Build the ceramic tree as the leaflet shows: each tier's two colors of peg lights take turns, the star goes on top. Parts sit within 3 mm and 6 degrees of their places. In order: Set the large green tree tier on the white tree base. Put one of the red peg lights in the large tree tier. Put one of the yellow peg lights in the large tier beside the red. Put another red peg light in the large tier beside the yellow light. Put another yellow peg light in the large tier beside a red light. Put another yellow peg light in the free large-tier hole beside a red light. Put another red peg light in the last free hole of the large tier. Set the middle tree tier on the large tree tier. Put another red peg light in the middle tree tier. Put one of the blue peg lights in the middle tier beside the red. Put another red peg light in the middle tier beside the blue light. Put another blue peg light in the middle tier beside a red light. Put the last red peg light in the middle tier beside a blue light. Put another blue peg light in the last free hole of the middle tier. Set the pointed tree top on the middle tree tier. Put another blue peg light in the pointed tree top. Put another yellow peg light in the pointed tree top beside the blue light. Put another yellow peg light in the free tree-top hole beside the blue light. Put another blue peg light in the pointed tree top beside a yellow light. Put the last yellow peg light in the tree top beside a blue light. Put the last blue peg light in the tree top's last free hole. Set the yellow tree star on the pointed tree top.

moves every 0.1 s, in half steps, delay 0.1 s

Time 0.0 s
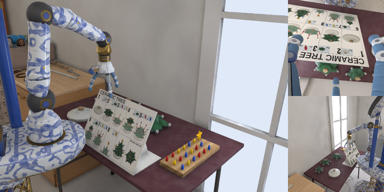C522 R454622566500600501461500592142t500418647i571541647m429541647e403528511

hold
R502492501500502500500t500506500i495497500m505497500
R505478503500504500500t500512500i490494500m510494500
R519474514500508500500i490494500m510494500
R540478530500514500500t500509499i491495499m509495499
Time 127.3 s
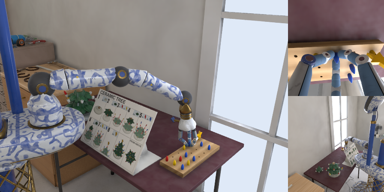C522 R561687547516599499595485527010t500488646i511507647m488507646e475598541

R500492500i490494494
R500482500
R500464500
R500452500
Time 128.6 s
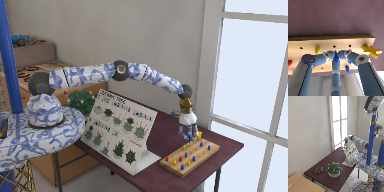C522 R561679547516599499595485527009t500488646i511506646m489507646e474590540

R493486503e500476488
R487470509
R472456518503500499500
R457448527
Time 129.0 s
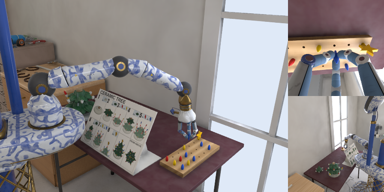C522 R559675548516599499595484527009t500488646i511506646m489507646e474585539

R441442536501500498500
R430438543501500498500
R422440548503500499500
R420444548503500499500
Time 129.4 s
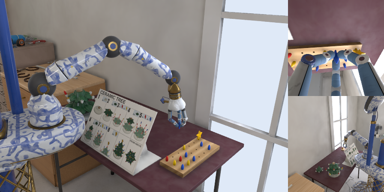C522 R545662556519598501595482527009t500488646i511506646m489507646e465564545

R420446549503500499500
R417448549503500499500
R416452551503500499500
R416454551503500499500
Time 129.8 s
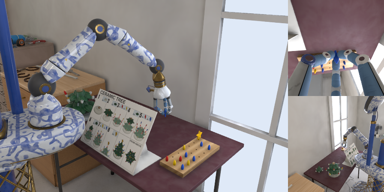C522 R527651567520598504594479527009t500488646i511506646m489507646e450547549

R414456550506500499500
R414458550506500499500
R413458551504500498500
R413460551504502498500
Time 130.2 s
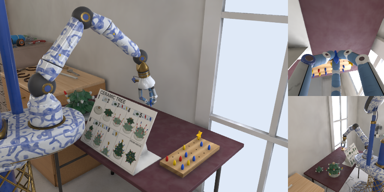C522 R508641578523597507594476526009t500488646i511506646m489507646e435534550

R411462550503502499500
R411464550504500498500m509494495
R410468549504500498500
R410468549504500498500
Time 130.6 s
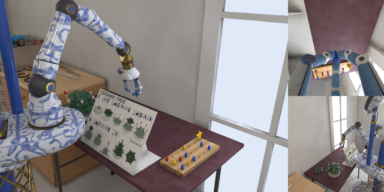C522 R489633589525596510593473525009t500488646i511506646m489506646e419526549

R409470551504500498500
R408472548504500498500
R406474547504500498500
R406478547507500497500
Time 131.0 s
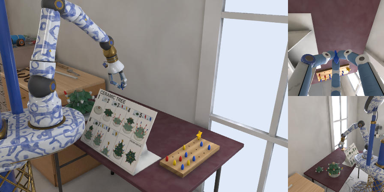C522 R468627600528595513592470524009t500488646i510506646m488506646e406521544

R405482549507500497500
R403484548504500498500
R403486545504500498500e465494495
R401490544504500498500
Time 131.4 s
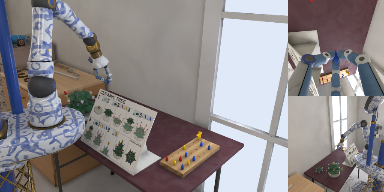C522 R447623610530594517591467523009t500488646i510506646m488506646e398519540

R399496543504500498500
R401500541505500496500
R400508538505500496500
R399514536506500499500
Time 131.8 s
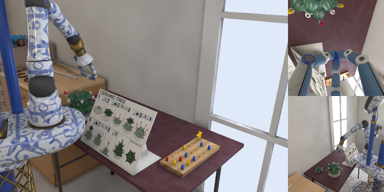C522 R425622619533592520590463522009t500488646i510506646m488506646e390519541

R400524534506500499500
R402534528
R407546519504498498500
R412556513
